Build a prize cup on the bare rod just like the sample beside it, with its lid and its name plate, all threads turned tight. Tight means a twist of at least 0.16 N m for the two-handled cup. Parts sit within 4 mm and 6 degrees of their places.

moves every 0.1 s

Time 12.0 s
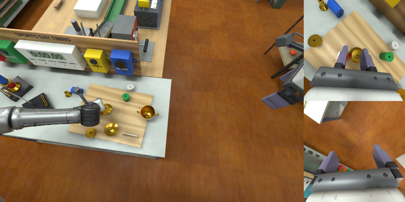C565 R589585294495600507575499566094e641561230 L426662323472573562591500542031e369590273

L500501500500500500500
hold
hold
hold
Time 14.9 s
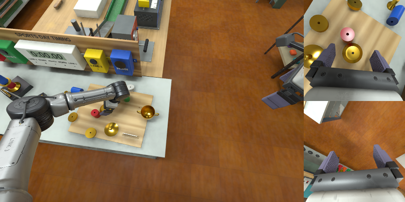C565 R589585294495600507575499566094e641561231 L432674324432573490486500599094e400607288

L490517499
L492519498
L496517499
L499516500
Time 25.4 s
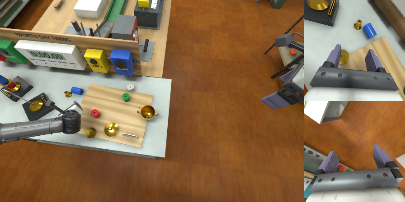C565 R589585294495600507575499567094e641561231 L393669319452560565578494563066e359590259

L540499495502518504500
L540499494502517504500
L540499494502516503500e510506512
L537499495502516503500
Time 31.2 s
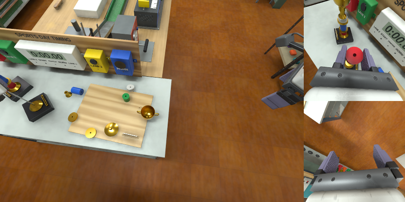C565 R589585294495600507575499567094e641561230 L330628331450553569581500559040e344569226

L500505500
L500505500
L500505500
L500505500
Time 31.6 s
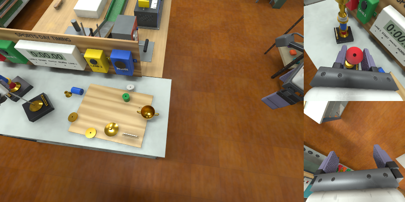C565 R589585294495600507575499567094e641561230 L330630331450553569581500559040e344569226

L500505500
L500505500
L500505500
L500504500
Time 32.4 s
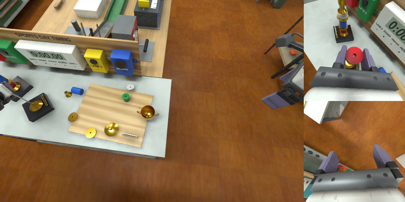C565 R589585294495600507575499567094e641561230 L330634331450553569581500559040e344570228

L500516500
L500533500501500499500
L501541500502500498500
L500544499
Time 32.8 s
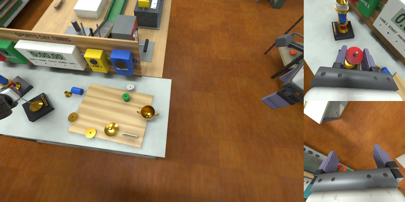C565 R589585294495600507575499566094e641561230 L330643331451553569581498559040e345573233

L500546500
L500545500
L500538499
L500531499
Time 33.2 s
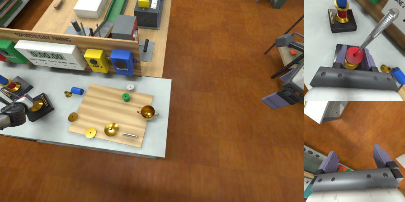C565 R589585294495600507575499566094e641561230 L330663331451553569581497559040e349581242

L500523499
L500516499500500499518
L500508500
L500503500
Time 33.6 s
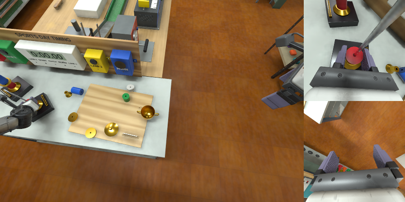C565 R589585294495600507575499567094e641561230 L330672331452553570581496558040e351585245

hold
hold
hold
hold
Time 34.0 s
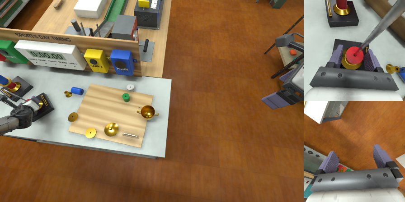C565 R589585294495600507575499567094e641561230 L330672331452553570581497559058e351585246

hold
hold
L509493487
L520487473500500500524
L528485465
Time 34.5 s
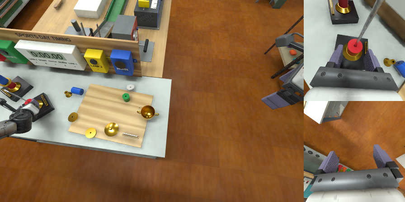C565 R587585296495600507574499567094e640561232 L334669322451553569580497559058e348582240

L535488466499501500500
L544494471497503499500
L549500477496504498500
L552504481495505498500
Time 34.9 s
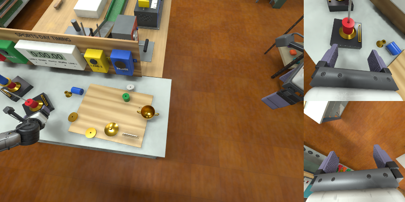C565 R589585294495600507575499566094e641561231 L352666312455556569583498556081e346578234

L553506483495506498500
L553508483495505498500e503506511
L553508483495505497500e505508515
L552506485495505497500
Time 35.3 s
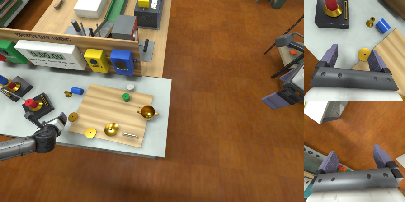C565 R587585296495600507574499567094e640561232 L376669302463564567587499549082e347580237

L552507484494506498500
L553508483494506498500
L552507483495505498500
L550506484495505498500
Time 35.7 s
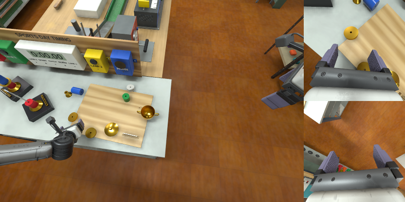C565 R587585296495600507574499567094e640561232 L399672295470570565591500542082e351588245

L547506485495505498500e516519524
L539505488496504498500
L528503492497503498500
L514502495
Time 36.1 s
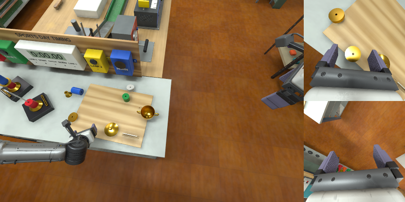C565 R587585296495600507574499567094e640561232 L414674290475574562593500537082e357595253

L504501498
hold
hold
L498513505500500500490
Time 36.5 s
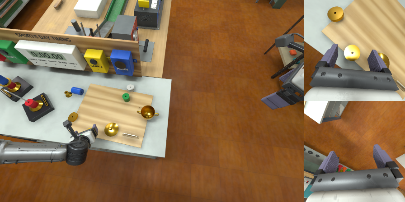C565 R587585296495600507574499567094e640561232 L414675290475574562593500537082e357596254

L496525509
L497527507
L498521503
L499512500
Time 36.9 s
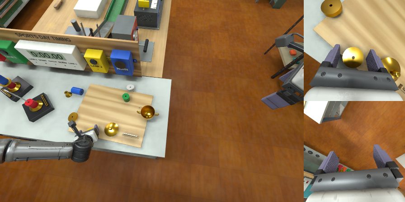C565 R587585296495600507574499567094e640561232 L413685292475574562593500537072e360601256

hold
hold
L500500500500500500460
L500500500500500500460
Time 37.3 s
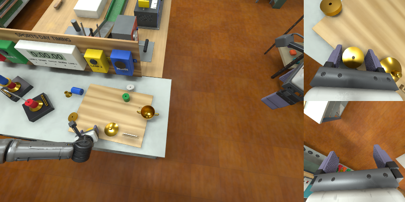C565 R587585296495600507574499567094e640561232 L413686292475574562593500537058e361601256

L500500500500500500460
L500499500500500500460
L500497500500500500490
L499484501500500500490
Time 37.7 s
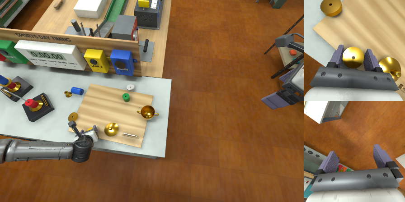C565 R587585296495600507574499567094e640561232 L413684292475574562593500537055e360601256

L496471502500500500490
L486465506500499500500
L476466510500497500500
L466468515500496500500
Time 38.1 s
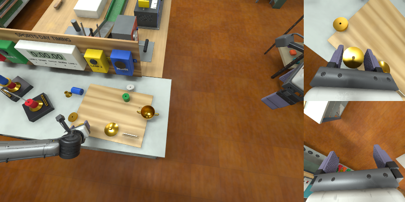C565 R587585296495600507574499567094e640561232 L406669296474575561592500540055e354591250

L459470518500496500500
L456471519500495500500
L457471519501495500500
L457471519501496501500
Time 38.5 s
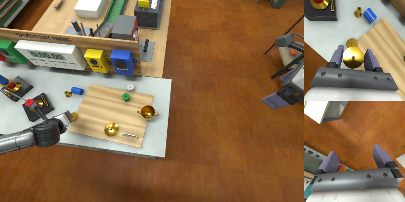C565 R587585296495600507574499567094e640561232 L387657304469574559589500546055e347578238

L456471519500495501500
L456471519500495500500
L457471519500495500500
L457471519500496500500
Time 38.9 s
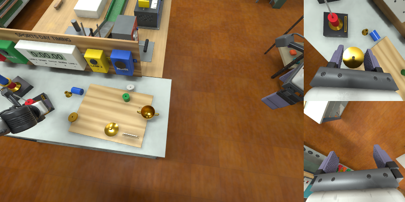C565 R587585296495600507574499567094e640561232 L368644312465575557585500552055e344571228

L457471519500496500500
L457471519501495500500
L457472519501495500500
L458478518500496500500
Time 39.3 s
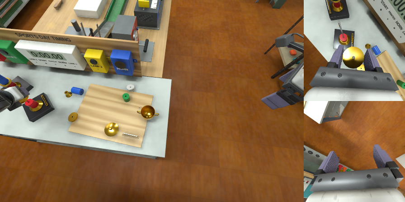C565 R587585296495600507574499567094e640561232 L349632321462574555582500558055e343568223

L459485517500497501500
L463493517
L466500516500499500500
L470503513
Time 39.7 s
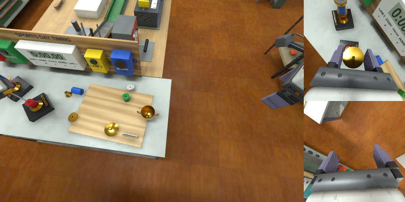C565 R587585296495600507574499567094e640561232 L333629328460574553580500560055e343568226

L476504510
L486503506
hold
hold
hold
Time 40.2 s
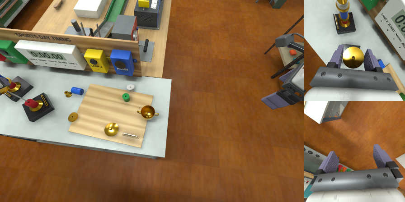C565 R587585296495600507574499567094e640561232 L328630331460574554580500560055e344569229

hold
L500502500
L500503500
L501504500
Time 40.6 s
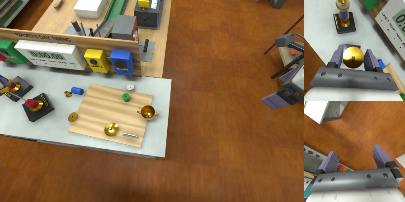C565 R587585296495600507574499567094e640561232 L328631331460574554580500560055e344569229

L500505500
L500506500
L500505500
L500505500
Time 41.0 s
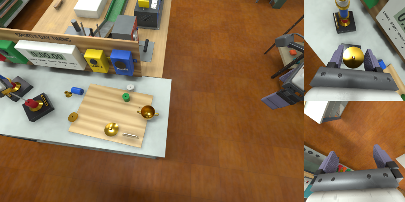C565 R587585296495600507574499567094e640561232 L328633330460574554580500560055e344570229

L500505500
L500505500
L500505500
L500505500
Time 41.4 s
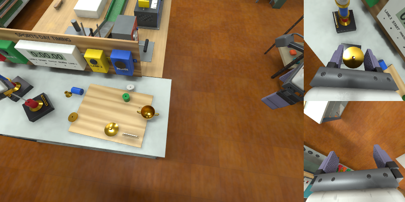C565 R587585296495600507574499567094e640561232 L328636331460574553580500560055e344570230

L500504500
L500504500
L500504500
L500503500
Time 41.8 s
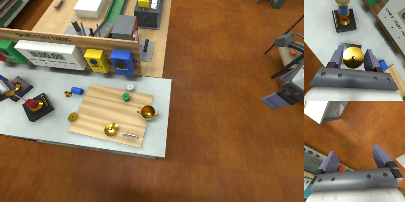C565 R587585296495600507574499567094e640561232 L328637331460574554580500560055e344571231

hold
hold
L500516500501500498500
L500533500503500497500
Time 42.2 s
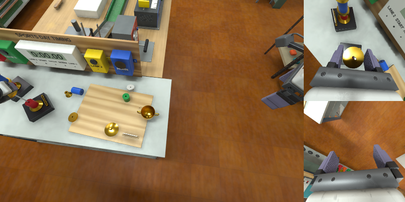C565 R587585296495600507574499567094e640561232 L327642331461574554580498560055e344571231

L501542500503500497500
L500543500502500498500
L500539500
L500531499500500499500
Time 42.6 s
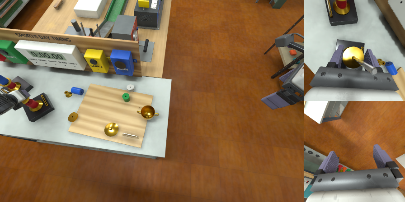C565 R587585296495600507574499567094e640561232 L328660331463574556580494560055e346577238

L500523499
L500515500500500500519
L500508500
L500503500
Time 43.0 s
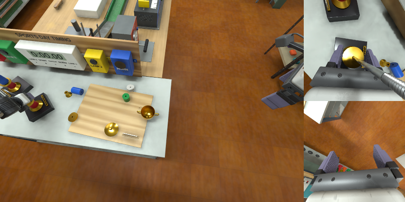C565 R587585296495600507574499567094e640561232 L328666331464574556580494560061e348581240

hold
hold
hold
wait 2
L508491488
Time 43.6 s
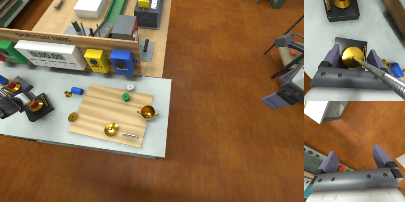C565 R587585296495600507574499567094e640561232 L328666331464574556580494560074e348581241

L516482477500500500486
L520483477499499500500
L522488486498498500500
L522494497500492496500
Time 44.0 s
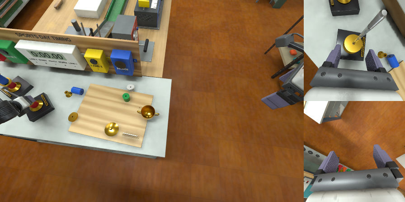C565 R587585296495600507574499567094e640561232 L336659322463575555579495561063e345575233

L520500504504484491500
L518504509508475486500
L516505511512469482500
L515505511514466481500
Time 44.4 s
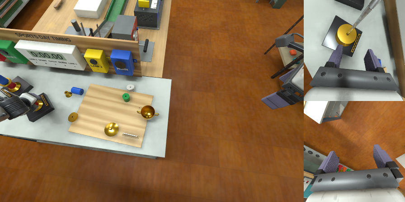C565 R587585296495600507574499567094e640561232 L344660325460577550551474582060e346578237

L515505511514465481500
L516505511514466481500e506508515
L516505511514466482500e507509516
L515504511515465483500e508511517
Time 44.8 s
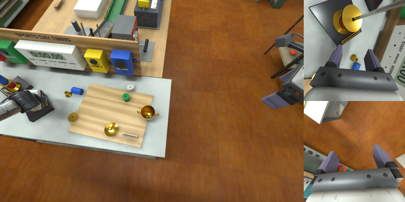C565 R587585296495600507574499567094e640561232 L350662329458579545501451587060e349582244

L515506510515464483500
L516505511515464484500
L516505511515464485500
L516505511516464485500
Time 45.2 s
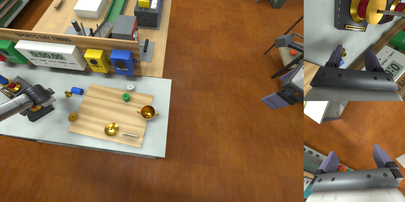C565 R587585296495600507574499567094e640561232 L357665335454580538440441553060e353588250

L515505511516464486500
L515505511517464487500
L516505511517464487500
L516505510517464488500e513513515
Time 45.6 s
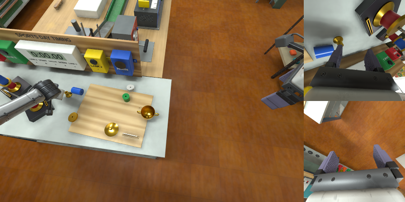C565 R587585296495600507574499567094e640561232 L364667339452581532413450497060e358595256

L515505511517464489500e514512516
L515505512517464489500
L516505511518464489500
L516505510518463490500
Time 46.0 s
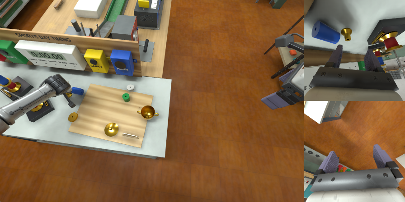C565 R587585296495600507574499567094e640561232 L371669344450582526425473440060e365601262

L515505510517464491500
L515505511515468493500
L516505511512473495500
L516505511509480497500
